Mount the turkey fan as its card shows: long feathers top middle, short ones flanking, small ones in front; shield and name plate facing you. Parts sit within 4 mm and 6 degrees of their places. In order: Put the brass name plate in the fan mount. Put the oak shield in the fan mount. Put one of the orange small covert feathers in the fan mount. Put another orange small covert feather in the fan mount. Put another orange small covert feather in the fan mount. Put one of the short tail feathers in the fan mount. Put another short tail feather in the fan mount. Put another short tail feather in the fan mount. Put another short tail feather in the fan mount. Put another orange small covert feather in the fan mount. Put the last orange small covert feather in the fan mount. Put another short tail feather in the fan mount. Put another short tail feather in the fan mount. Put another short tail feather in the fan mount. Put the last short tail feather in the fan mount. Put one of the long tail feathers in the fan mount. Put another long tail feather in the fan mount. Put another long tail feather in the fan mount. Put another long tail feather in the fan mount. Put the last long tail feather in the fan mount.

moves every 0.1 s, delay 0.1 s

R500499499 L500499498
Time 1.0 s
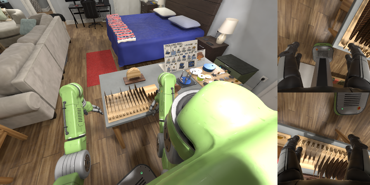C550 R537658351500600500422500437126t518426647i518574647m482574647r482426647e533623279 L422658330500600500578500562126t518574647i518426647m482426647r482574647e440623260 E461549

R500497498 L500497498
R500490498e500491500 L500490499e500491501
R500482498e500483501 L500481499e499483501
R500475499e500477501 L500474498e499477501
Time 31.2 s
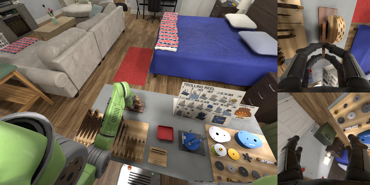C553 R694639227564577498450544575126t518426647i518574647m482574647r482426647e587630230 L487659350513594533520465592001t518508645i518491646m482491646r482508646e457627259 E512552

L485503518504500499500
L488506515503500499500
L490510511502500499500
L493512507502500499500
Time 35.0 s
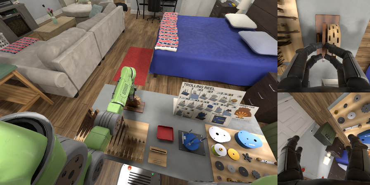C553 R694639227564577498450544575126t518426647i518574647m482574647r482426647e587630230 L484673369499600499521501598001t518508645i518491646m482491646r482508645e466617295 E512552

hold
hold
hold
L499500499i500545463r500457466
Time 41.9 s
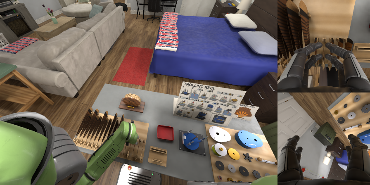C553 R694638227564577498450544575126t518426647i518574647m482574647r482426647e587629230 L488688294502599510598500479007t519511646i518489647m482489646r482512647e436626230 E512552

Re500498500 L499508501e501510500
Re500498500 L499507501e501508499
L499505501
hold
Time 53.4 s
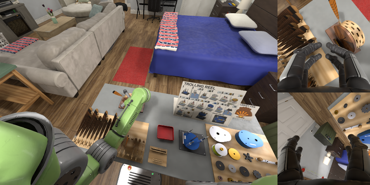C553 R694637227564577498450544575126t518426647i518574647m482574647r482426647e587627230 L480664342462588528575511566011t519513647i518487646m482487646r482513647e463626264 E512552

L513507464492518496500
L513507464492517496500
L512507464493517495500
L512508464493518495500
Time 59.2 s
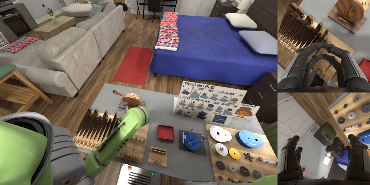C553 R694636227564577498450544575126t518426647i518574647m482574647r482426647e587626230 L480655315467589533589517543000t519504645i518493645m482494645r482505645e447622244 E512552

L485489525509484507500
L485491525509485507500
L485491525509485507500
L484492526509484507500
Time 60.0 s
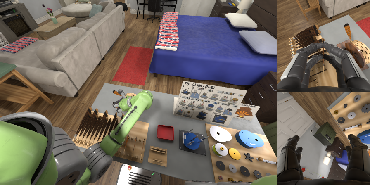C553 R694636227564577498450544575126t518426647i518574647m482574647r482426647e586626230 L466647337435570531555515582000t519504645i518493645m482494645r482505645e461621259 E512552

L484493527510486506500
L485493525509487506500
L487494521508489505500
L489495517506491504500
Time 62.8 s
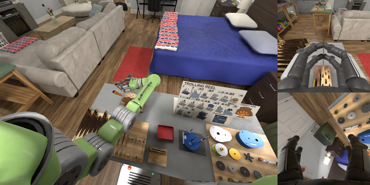C553 R694636227564577498450544575126t518426647i518574647m482574647r482426647e586626230 L468647377411542520522501597000t518504645i518493645m482494645r482505645e483616298 E512552

hold
Li500544462r500459467
hold
hold
L500501498
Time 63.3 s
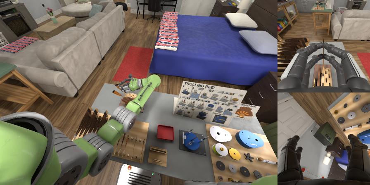C553 R694636227564577498450544575126t518426647i518574647m482574647r482426647e586626230 L468648377412542520522501597000t518504645i518493645m482494645r482505645e483616298 E512552

L501502498
L501503498
L501504498
L502505498
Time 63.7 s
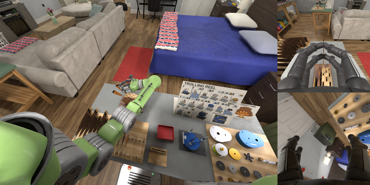C553 R694636227564577498450544575126t518426647i518574647m482574647r482426647e586626230 L469649376412542520522501597000t518504645i518493645m482494645r482505645e484616298 E512552

L502506499
L501505499
hold
hold
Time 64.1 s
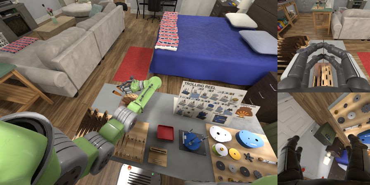C553 R694636227564577498450544575126t518426647i518574647m482574647r482426647e586626230 L470652376412542520522501597000t518504645i518493645m482494645r482505645e484616299 E512552

hold
L501503498
L503507498
L504509498
L504508498
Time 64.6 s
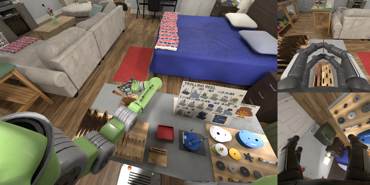C553 R694636227564577498450544575126t518426647i518574647m482574647r482426647e586626230 L471654376411542520522501597000t518504645i518493645m482494645r482505645e485617299 E512552

L503508498
L502506499
hold
Lt500471480i500544461m500544463
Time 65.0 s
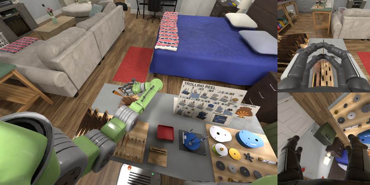C553 R694636227564577498450544575126t518426647i518574647m482574647r482426647e586626230 L473656376411542520522501597000t518504645i518493645m482494645r482505645e486617300 E512552

hold
hold
L499501499t500484492i500526484m500526485r500477487
L498500498t499500500i500501500m500501500r500499500
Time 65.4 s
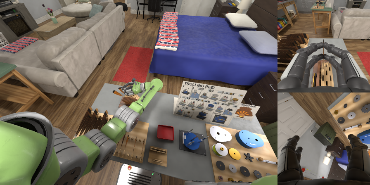C553 R694636227564577498450544575126t518426647i518574647m482574647r482426647e586626230 L473656376411542520523501597000t519504645i518493645m482494645r482505645e486617300 E512552

L498499498t500501500i500499500m500499500r500501500
L500499498t500501500i500499500m500499500r500501500
L505496497t500501499i500499499m500499499r500501499
L511493496t500502499i500499499m500498499r500502499
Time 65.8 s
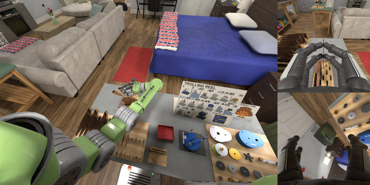C553 R694636227564577498450544575126t518426647i518574647m482574647r482426647e586626230 L473656375412542520522501597000t519507646i518491646m482491646r482507646e486617299 E512552

L516490494t500504499i500497499m500497499r500503499
L519490491498501499500i500497500
L517494487496504497500t500503501i500498501m500498501r500503501
L513499483493506495500t500503501i500499501m500498501r500503501
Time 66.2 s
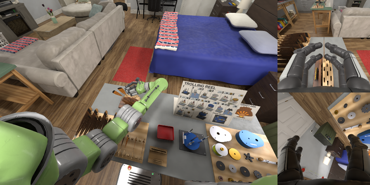C553 R694636227564577498450544575126t518426647i518574647m482574647r482426647e586626230 L481652373412544520524503597007t519510645i518488645m482489645r482510645e489614299 E512552

L510504479491508494500i500499501
L509506476489509493500r500502501
L508508474488510493500
L507509474488511492500
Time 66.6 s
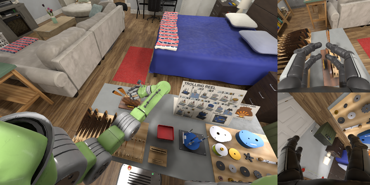C553 R694636227564577498450544575126t518426647i518574647m482574647r482426647e586626230 L486655364420555525537513592010t519513646i518487646m482487646r482513646e487616291 E512552

L507510474487511492500
L506510474487511492500
L506510474487511492500
L506510474488511492500
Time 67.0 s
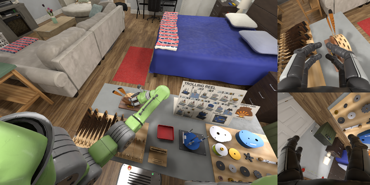C553 R694636227564577498450544575126t518426647i518574647m482574647r482426647e586626230 L490659353432568526554523581010t519513646i518487647m482487646r482513647e481619281 E512552

L506510474487511492500
L506511474487511492500
L506510475487511492500
L506510475487511493500
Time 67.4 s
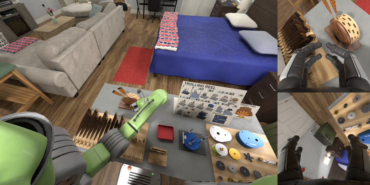C553 R694636227564577498450544575126t518426647i518574647m482574647r482426647e586626230 L493664342445580523570530565010t519513646i518487647m482487646r482513647e475621273 E512552

L506511475487511492500
L506511475487511492500
L506510475488511492500
L506510474487511492500
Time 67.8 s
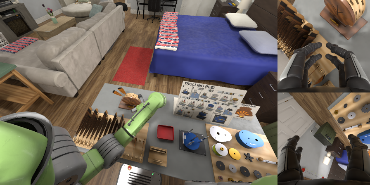C553 R694636227564577498450544575126t518426647i518574647m482574647r482426647e586626230 L497669332458589516583531546010t519513646i518487647m482487646r482513647e470621268 E512552

L505511475487511492500
L505511475487510492500
L506511475487511492500
L506510475487511492500
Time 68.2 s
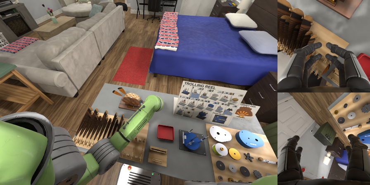C553 R694636227564577498450544575126t518426647i518574647m482574647r482426647e586626230 L501674321470595504592528526010t519513646i518487647m482487646r482513647e466622263 E512552

L506510475487511492500
L506510475487511492500t500499500i500502500m500501500r500498500
L507510475487511491500t500497499i500506498m500505498r500494498
L506510475488511491500t500499500i500501500m500501500r500499500
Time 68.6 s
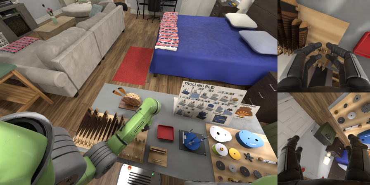C553 R694636227564577498450544575126t518426647i518574647m482574647r482426647e586626230 L504679310481598490598520505009t519512646i518488647m482488646r482512647e463623261 E512552

L506509475488511492500t500496499i500507498m500506498r500493498
L505507476489510493500t500491497i500513494m500513495r500487494
L504505478490508494500t500499500i500502499m500501500r500498499
L503504480491507495500t500503502i500494502m500495502r500505502
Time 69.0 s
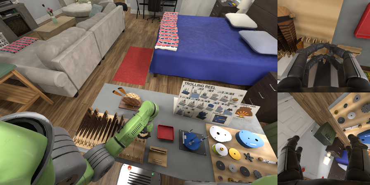C553 R694636227564577498450544575126t518426647i518574647m482574647r482426647e586626230 L507682299489597476599508487000t519508645i518495644m482494644r482506644e461624258 E512552

L502505480492506495500m500495502
L501508482494505496500
L499513486496503497500t500501500
L498516490
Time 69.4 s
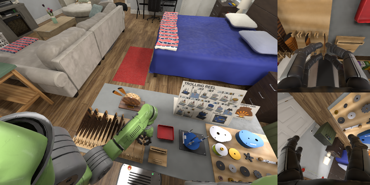C553 R694636227564577498450544575126t518426647i518574647m482574647r482426647e586626230 L509685291492594468598501479006t519511647i518489646m482489646r482511647e459625257 E512552

L498515494
L499512496
L498507498
hold
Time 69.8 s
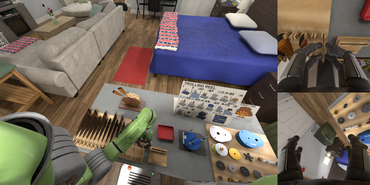C553 R694636227564577498450544575126t518426647i518574647m482574647r482426647e586626230 L508691289493594466598500478007t519511647i518489646m482489646r482511647e458629255 E512552

hold
hold
L499501499500500501500
L498503498
L498506497
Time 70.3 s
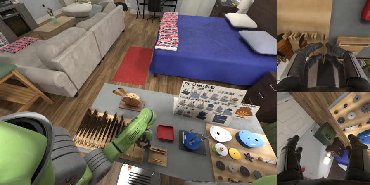C553 R694636227564577498450544575126t518426647i518574647m482574647r482426647e586626230 L508691289493594466598500478007t519511647i518489646m482489646r482511647e458629255 E512552

L498508497
L499507497
L499504498
L499502499
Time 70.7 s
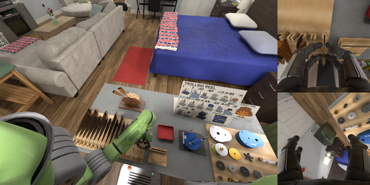C553 R694636227564577498450544575126t518426647i518574647m482574647r482426647e586626230 L508694288492594466598501478007t519511647i518489646m482489646r482511647e458630255 E512552

hold
hold
Lt500497500i500502500m500502500r500497500
L499500499t500495500i500504500m500504500r500495500
Lr500495500
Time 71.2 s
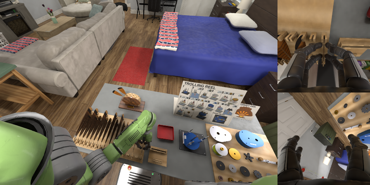C553 R694636227564577498450544575126t518426647i518574647m482574647r482426647e586626230 L508695287492594466598500478005t519510647i518489646m482489646r482510647e458631255 E512552

Lt500495500i500505500m500504500r500495500
Lt500499500i500501500m500501500r500499500
Lt500487493i500519490m500519490r500481489
Lt500475484i500535476m500535476r500464475
Lt500467475i500544462m500544462r500455461
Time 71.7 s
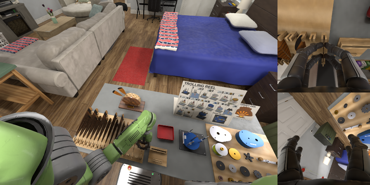C553 R694636227564577498450544575126t518426647i518574647m482574647r482426647e586626230 L508695287492594466598500478000t519506647i518492646m482492646r482506647e458631255 E512552

Lt500469477i500543464m500543464r500457463
L498499500m500543465
L498491500r500458464
L498482500501500500500
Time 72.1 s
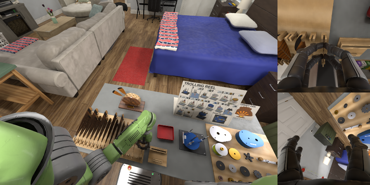C553 R694636227564577498450544575126t518426647i518574647m482574647r482426647e586626230 L508695287492594466598500478000t519504645i518494645m482494645r482505645e457631255 E512552

L498476501502499500500
L496475503503498501500
L494476507505495502500
L492478512508493503500
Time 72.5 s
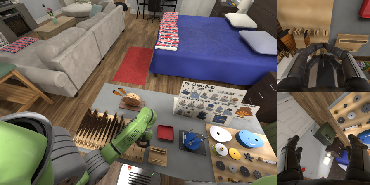C553 R694636227564577498450544575126t518426647i518574647m482574647r482426647e586626230 L507685289492595470598502481000t519504645i518493645m482494645r482505645e457627254 E512552

L491479516511491504500
L489480519513490505500
L488482521513489505500
L487483522514488505500
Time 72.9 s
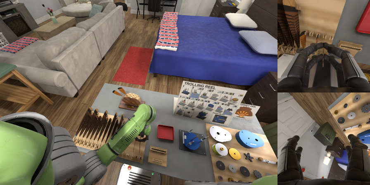C553 R694636227564577498450544575126t518426647i518574647m482574647r482426647e586626230 L503676296490598485599509495000t519504645i518493645m482494645r482505645e455623252 E512552

L487484522514488506500
L487486521514488506500
L488487522513488506500
L488487522513488507500
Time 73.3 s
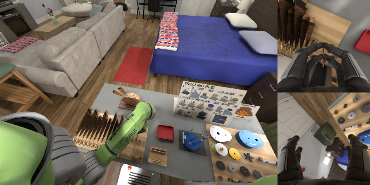C553 R694636227564577498450544575126t518426647i518574647m482574647r482426647e587626230 L498670306484599502597516516000t519504645i518493645m482494645r482504645e454622251 E512552

L488487522513488507500
L488488522513488508500
L489488522513488508500
L489488522512488508500
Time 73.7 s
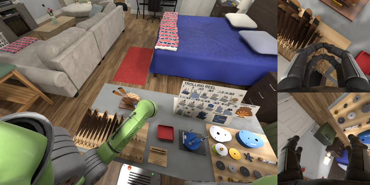C553 R694636227564577498450544575126t518426647i518574647m482574647r482426647e587626230 L493664317471594516591521537000t519504645i518493645m482494645r482504645e456621253 E512552

L489488522512488508500
L488488522513488507500
L488488522513488507500
L488488523512488507500
